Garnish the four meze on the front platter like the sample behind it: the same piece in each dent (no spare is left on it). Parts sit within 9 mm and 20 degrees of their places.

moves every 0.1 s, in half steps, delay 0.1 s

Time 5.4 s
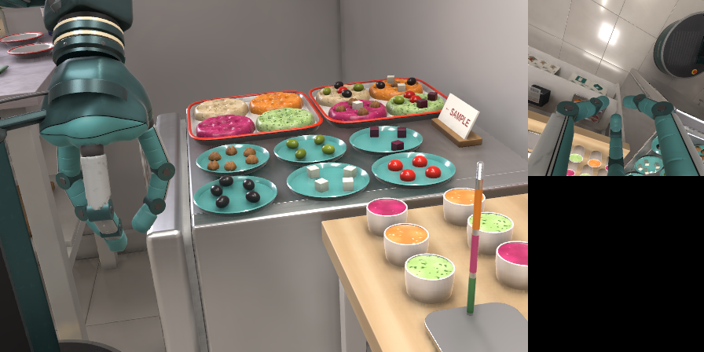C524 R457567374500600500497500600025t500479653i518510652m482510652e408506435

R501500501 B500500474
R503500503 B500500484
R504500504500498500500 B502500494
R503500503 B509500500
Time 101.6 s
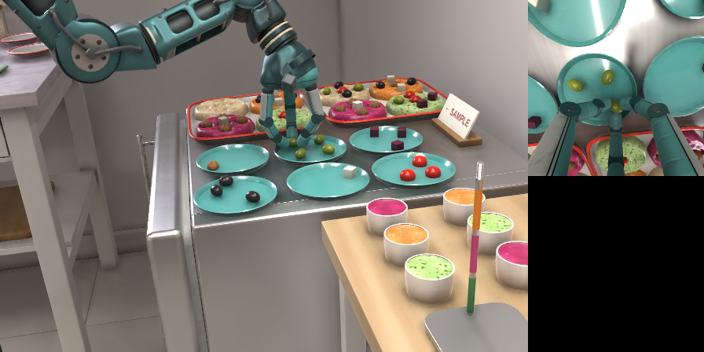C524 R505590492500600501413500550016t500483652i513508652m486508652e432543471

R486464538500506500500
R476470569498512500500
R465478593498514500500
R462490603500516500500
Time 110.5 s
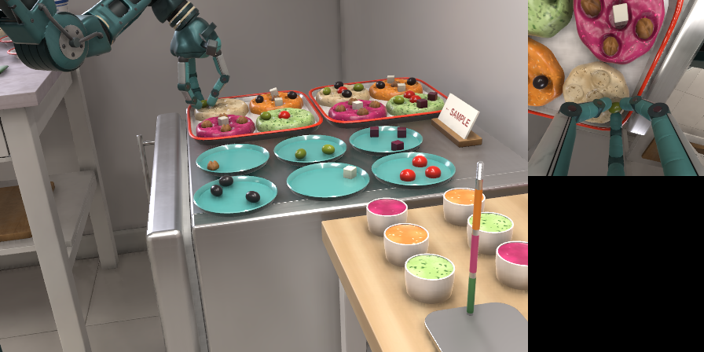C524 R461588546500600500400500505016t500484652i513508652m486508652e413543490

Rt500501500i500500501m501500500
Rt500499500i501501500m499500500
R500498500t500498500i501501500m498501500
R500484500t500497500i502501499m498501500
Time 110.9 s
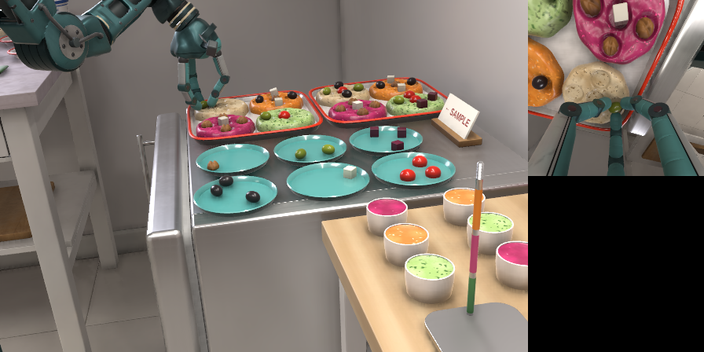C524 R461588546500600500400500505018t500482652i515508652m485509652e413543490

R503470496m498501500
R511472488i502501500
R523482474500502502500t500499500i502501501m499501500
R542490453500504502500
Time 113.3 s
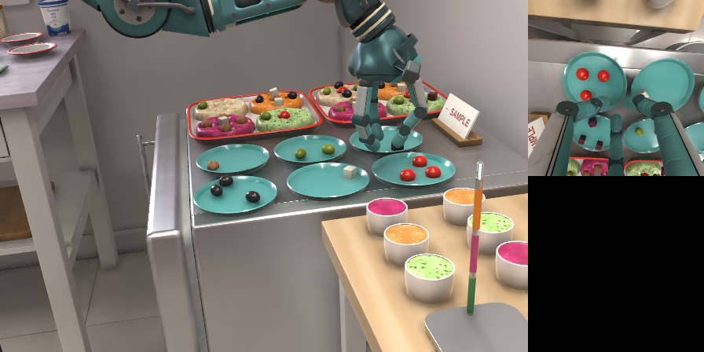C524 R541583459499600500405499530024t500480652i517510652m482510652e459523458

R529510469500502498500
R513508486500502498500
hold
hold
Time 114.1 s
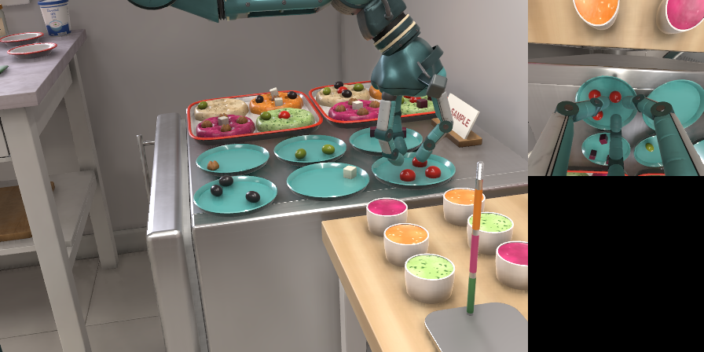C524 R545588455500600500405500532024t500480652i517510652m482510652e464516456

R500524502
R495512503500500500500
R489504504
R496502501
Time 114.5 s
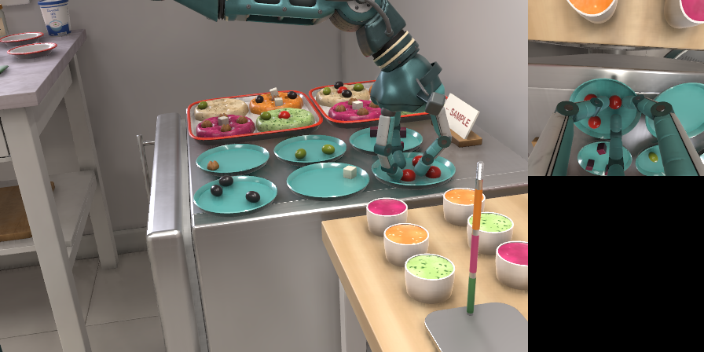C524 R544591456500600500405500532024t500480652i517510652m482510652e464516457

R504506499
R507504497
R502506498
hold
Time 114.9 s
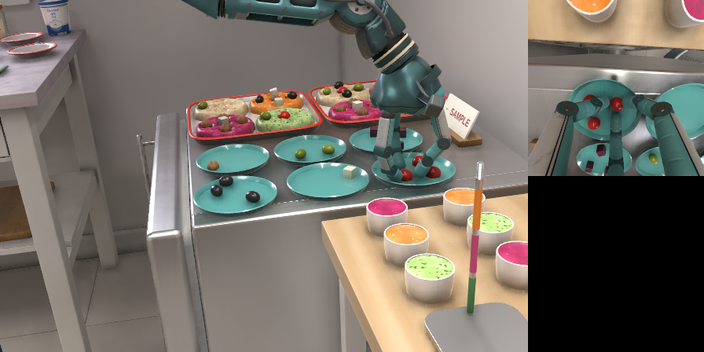C524 R545593456500600500405500532024t500480652i517510652m482510652e466513457

hold
Ri501501500
hold
Rt500502500i498499500m502499500
Rt500505500i496498500m504498500
hold
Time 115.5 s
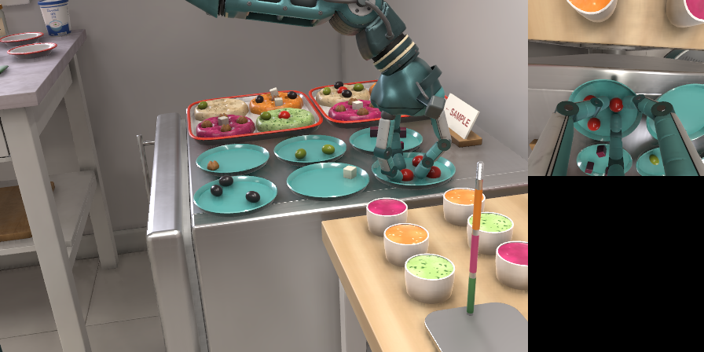C524 R545593456500600500405500532023t500481652i517510652m483510652e466512457

Rt500505500i496498500m504498500
Rt500499500i501500500m504498500
Rm504498500
Rt500501499i499499499m501500500
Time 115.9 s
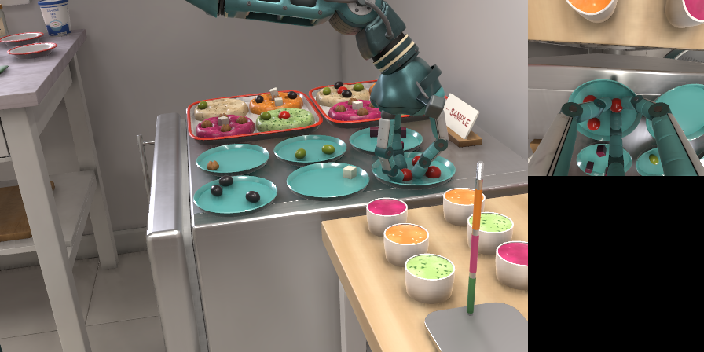C524 R545592456500600500405500532017t500483653i516509653m487508653e466512457

Rt500506498i494496498m504498498
R500498500
R500486500
R500472502t500504499
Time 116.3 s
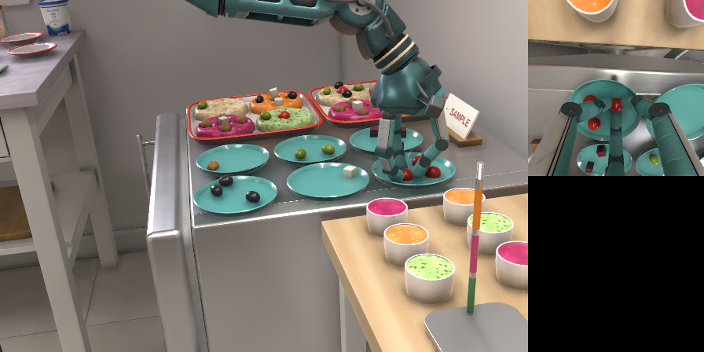C524 R545592456500600500405500532015t500484652i515509653m488507652e465514457

R490464510m504498498
R479464526500498500500
R460470547500496500500
R448476565500494500500
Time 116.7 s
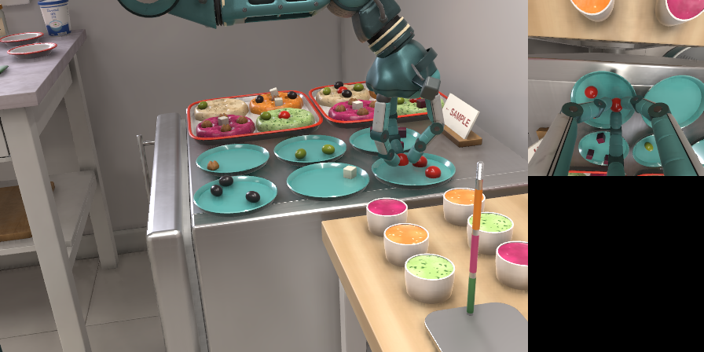C524 R542585460500600500405500531015t500484653i515509653m488507652e458524459

R438484577500494502500
R433490583500494502500
R433496583500494500500
R430500584500494500500
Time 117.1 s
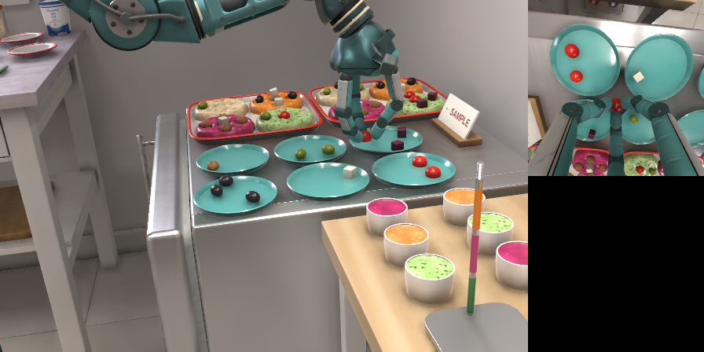C524 R529582476500600500404500527015t500484653i515509653m488507652e446534466

R432500585
R432500585500496502500
R432500585500494502500i494498497
R430500584502492502500i494498497
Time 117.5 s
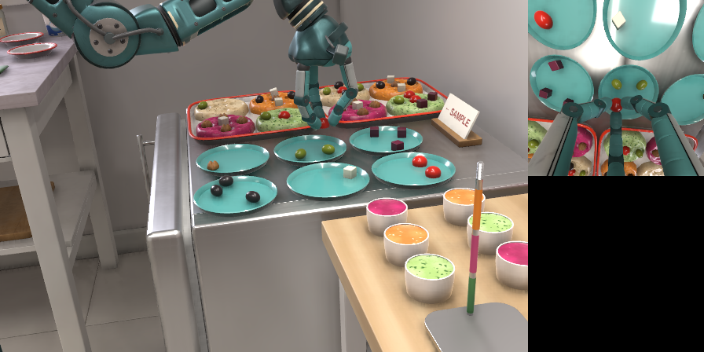C524 R514582494500600500403500523015t500484653i515509653m488507652e437540473

R431500582502494500500i494498497m503499498
R431500582500494500500i494498498
R432500585500494500500i494499498
R432502585500494502500i494499498
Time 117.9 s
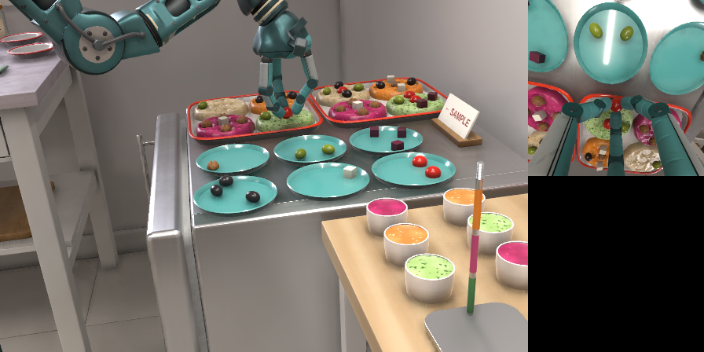C524 R499582511501600500402501519015t500484653i515508653m487507652e429542479

R432500585500494502500i494499497
R432498585502494500500i494499497
R430500584502494500500i494499498
R433502583500494502500i494499498
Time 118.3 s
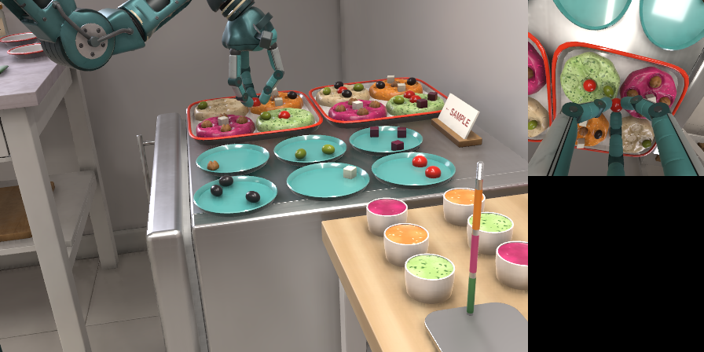C524 R485582530501600500401501514015t500484653i515508652m488507652e423542486

R436502577500494502500i494499498
R446500569i494499498
R459502551502496500500i494499498
R473502533i494499498
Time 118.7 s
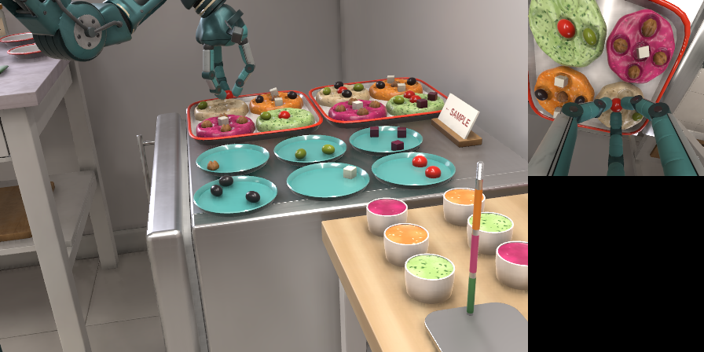C524 R472582545500600500401500511015t500484653i515509653m488507652e419539494

R487502514i494499498
R497500504i494499498
Ri494499498
Ri494499498
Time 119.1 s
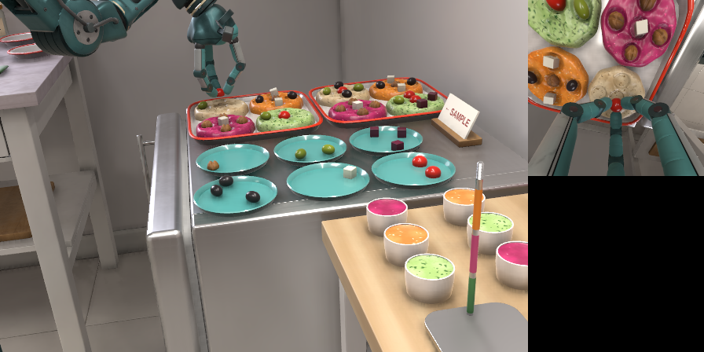C524 R470583548500600500400500510015t500484653i515509653m488507652e419539495

R500502500i494499497
R498514500i494499497
R498526500i494499498
R498526500i494499498
R500518500i494499498
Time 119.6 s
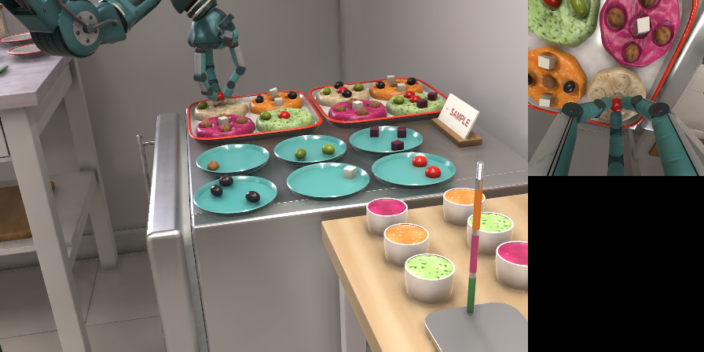C524 R469586548500600500400500510015t500484653i515509653m488507652e418539494

R500510500i494499498
Ri494499498
Rt500504498i494499498
Ri494499498
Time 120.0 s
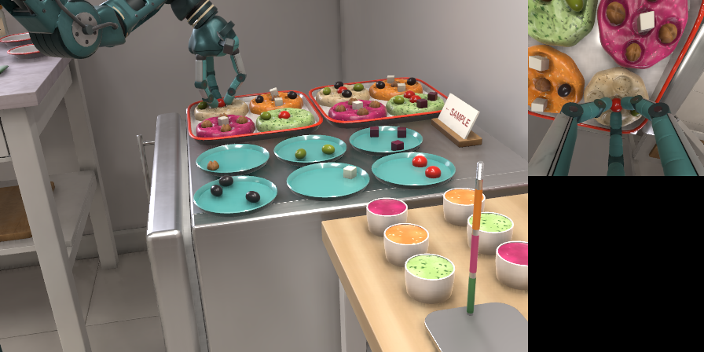C524 R469588548500600500400500510015t500484653i515509653m488507652e418539494

Rt500503498i495499498m502499499
R500500500t500501500i498500500m501500500
R500502500t500499500i501500500m499500500
Rt500499500i501501500m499501500
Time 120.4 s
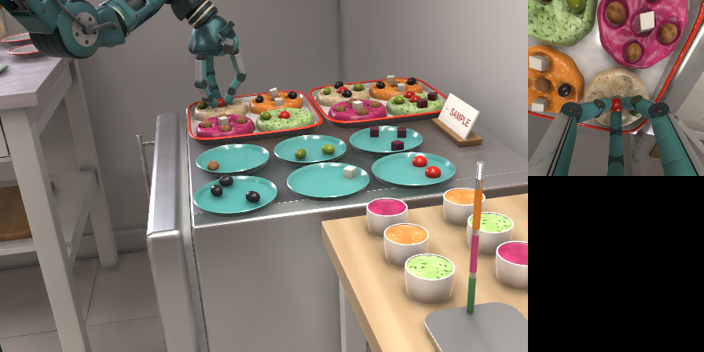C524 R469588548500600500400500510016t500484653i515509653m487507652e418539494

R500498500t500498500i502501500m498501500
R500484500t500497500i502501500m497501500
R502470498t500496500i502501500m496502500
R507472487500504500500
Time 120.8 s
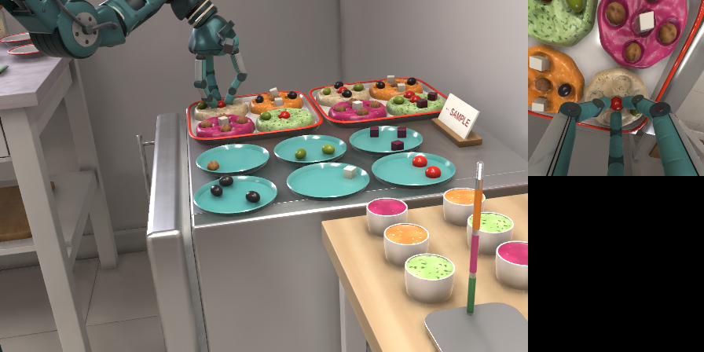C524 R469586548500600501400500510021t500481653i517510653m485509652e418539494

R516482472498510500500
R528490450498520500500
R537492434500526500500
R544496421500530502500t500501500
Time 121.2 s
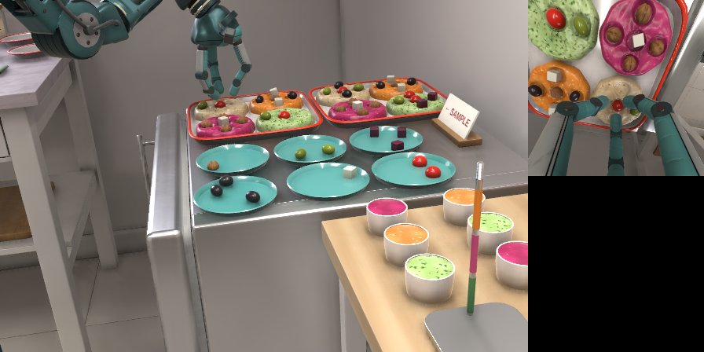C524 R474582541500600500402500520025t500479653i518510653m483510652e420540491

R548498414500532502500
R550500412500534500500
R550500412498534500500
R550500414498534500500
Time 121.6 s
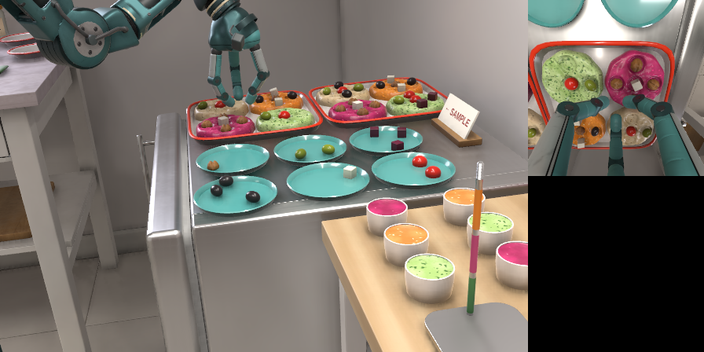C524 R484582523500600501409499542024t500480653i518510653m483510652e425542484

R550500414500534500500
R550500414500534500500
R550500412498534500500
R550500412498532500500
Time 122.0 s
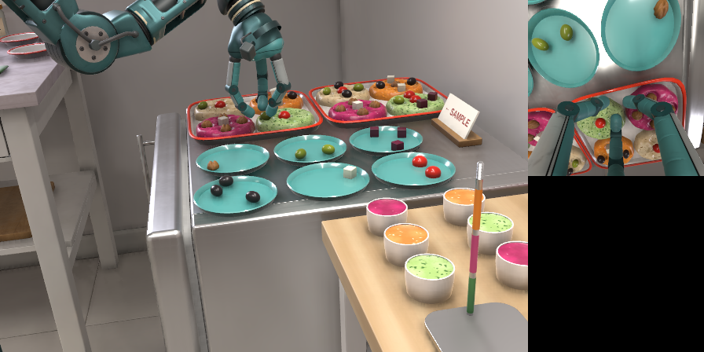C524 R494582504499600501423499564024t500480653i518510653m483510652e430542477

R548502414498532500500
R544504421498530500500
R540504430500528498500
R531508447500520498500
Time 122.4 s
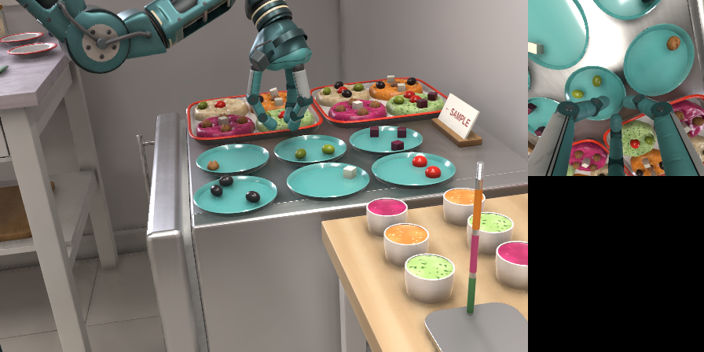C524 R504583487499600500439500580024t500480653i518510653m483510652e437540472

R519512465500514500500
R509508485
R503502496
hold
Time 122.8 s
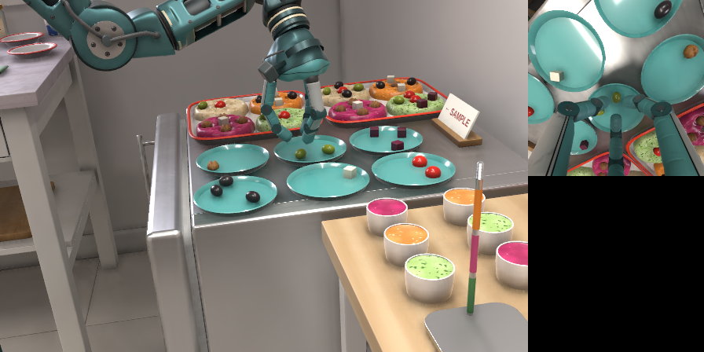C524 R508584481499600501447499585024t500480653i518510653m483510652e439539470

hold
R500522502
R501542504498500500500
R501542504
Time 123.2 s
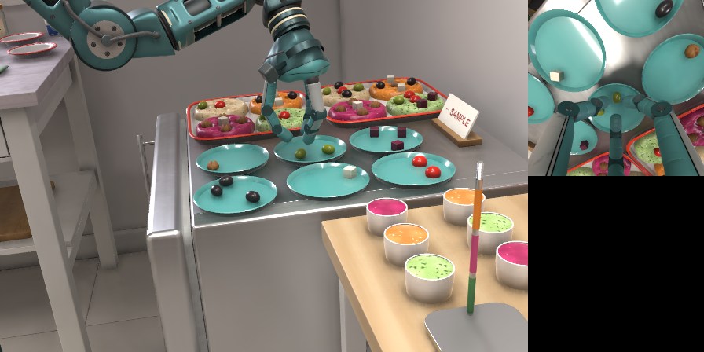C524 R508587481499600500447500585024t500480653i518510653m483510652e438539471

R502526502
R500512500
R500504500
hold
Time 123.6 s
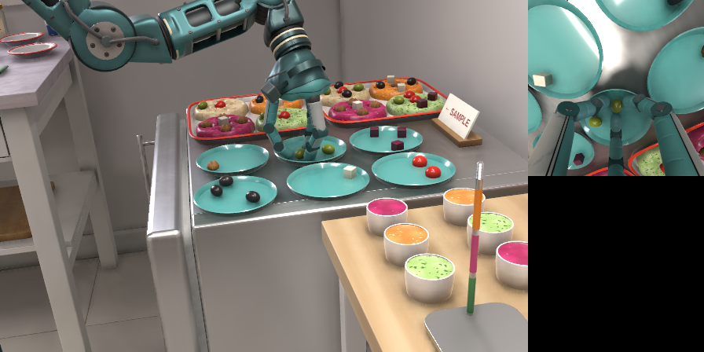C524 R508592481500600499447500585024t500480653i518510653m483510652e438539471

hold
Rt500504500i496498500m501499501
Rt500506500i495497500m503498501
Ri494497499m504498500
Rt500506500i494497500m505497500
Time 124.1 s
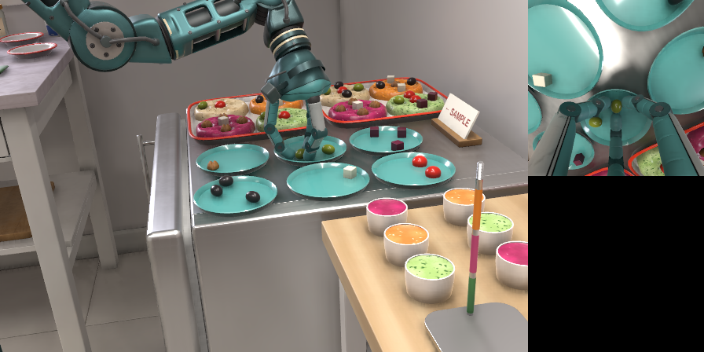C524 R508592481500600499447500585018t500484653i515509653m484509653e438539471

Rt500500499i499499499m505497499
Rt500504498i495497497m503498498
R500498500t500505497i494496496m504497497
R500486500
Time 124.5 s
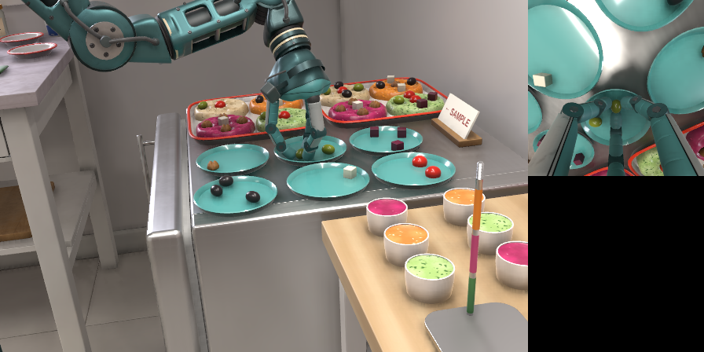C524 R508592481500600500447500585016t500484653i514508653m486508653e438539471

R500472502
R493464513500494500500
R486462532500488500500
R475470556500478500500
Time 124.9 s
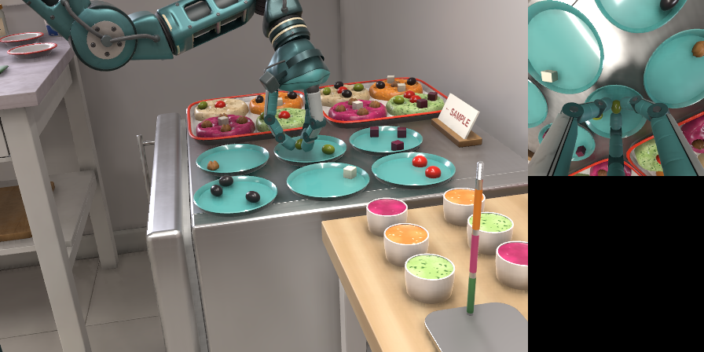C524 R507586483500600500444500583015t500485653i514508653m486508652e438539472

R467478577500470500500
R460486592500464500500
R456492599500462500500
R454498601500460500500
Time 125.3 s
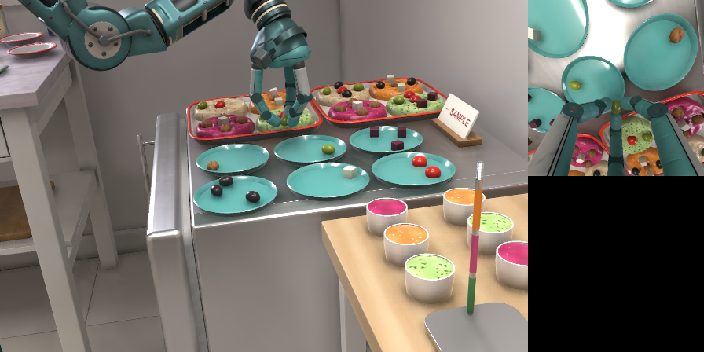C524 R500582500500600499427501568015t500485653i514508653m486508652e432540478

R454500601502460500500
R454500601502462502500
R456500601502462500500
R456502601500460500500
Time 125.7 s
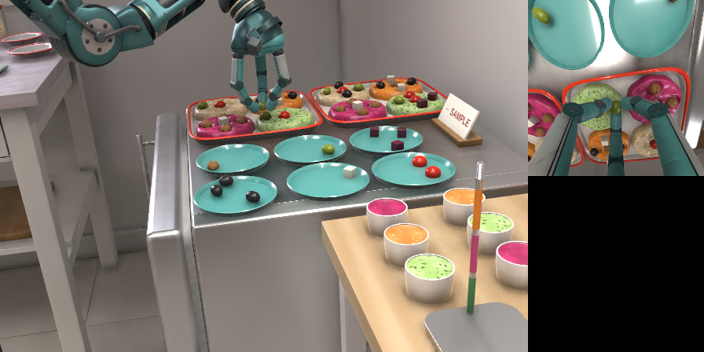C524 R490582521500600499411500545015t500485653i514508653m486508652e427539486

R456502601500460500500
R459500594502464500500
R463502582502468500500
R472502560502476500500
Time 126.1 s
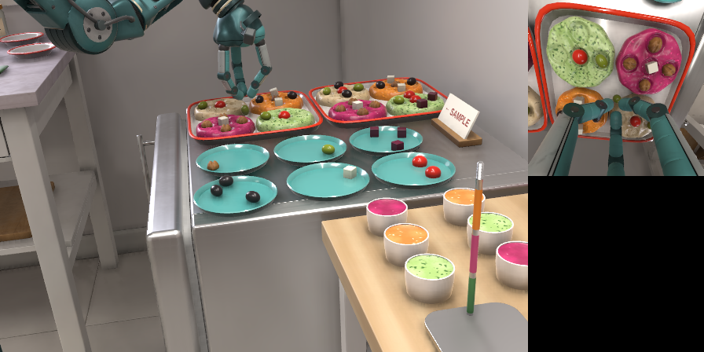C524 R481582542500600499402500519007t500489651i509505651m489506651e424536495

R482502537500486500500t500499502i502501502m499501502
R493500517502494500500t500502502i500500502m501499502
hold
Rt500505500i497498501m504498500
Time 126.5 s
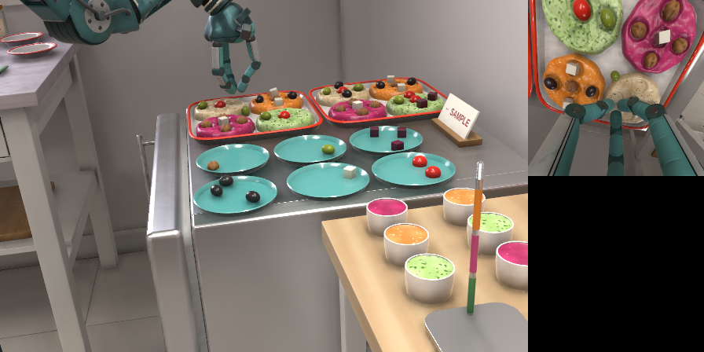C524 R478583549500600500400500509006t500489653i510506652m489506653e423535497

R500500498500504500500t500495500i504502500m497502500
R506500491500512500500t500488500i509505500m492505500
R511500484500522500500
R517502477500530500500
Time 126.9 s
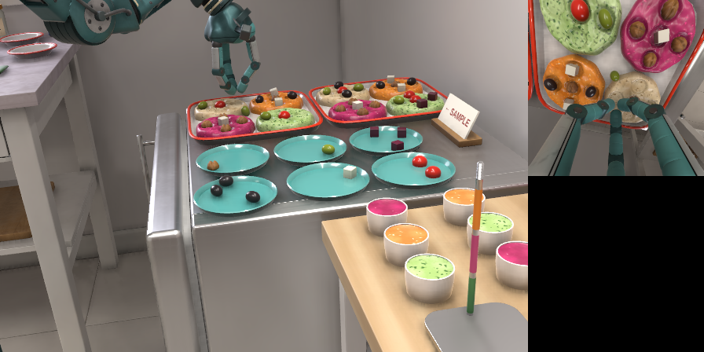C524 R479583548500600500401500515015t500484653i513508652m486508652e424535497

R519502475500536500500
R520504473500538500500
R518506473500536500500
R513508476500530500500
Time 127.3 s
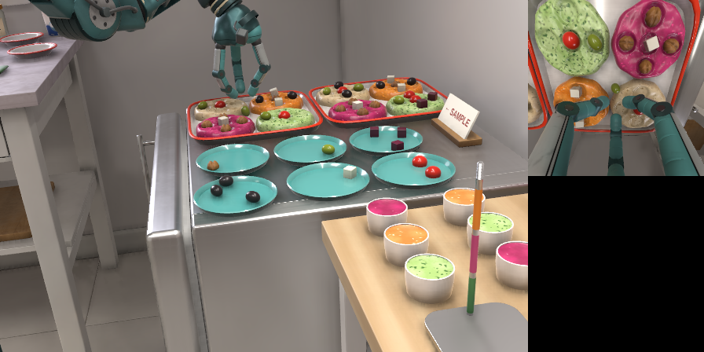C524 R482583543500600500408500540024t500479653i518510652m482510653e427533497

R511508484498522500500
R508506491498512500500
R503502496500506500500
hold
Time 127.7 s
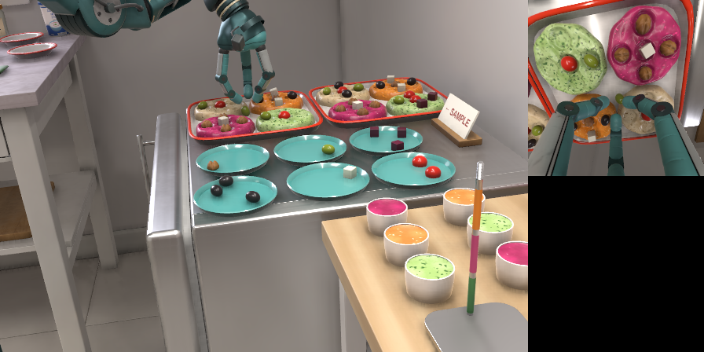C524 R484585540500600500415500552024t500479653i518510652m482510653e429532497

hold
R499510496
R499518494
R499522496
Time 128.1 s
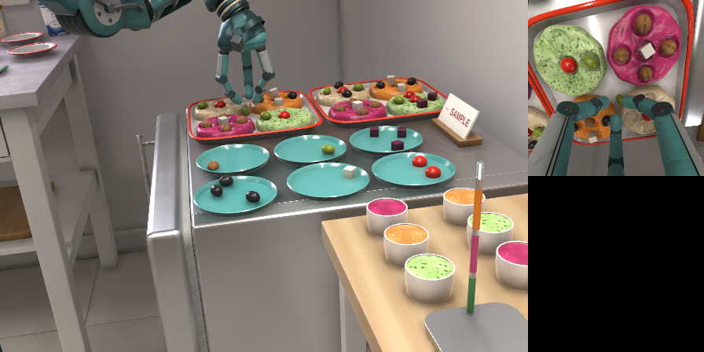C524 R484586539500600500415500553024t500479653i518510652m482510653e428533496

R500520498
R500518500
R500512500
R500508500
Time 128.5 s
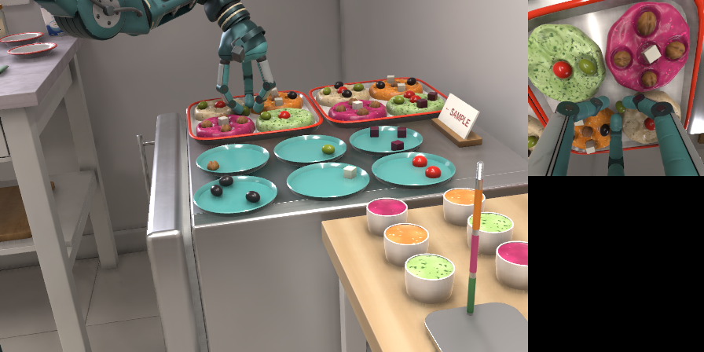C524 R484590539500600500415500553024t500479653i518510652m482510653e428533496

hold
R498502500
hold
R500500500
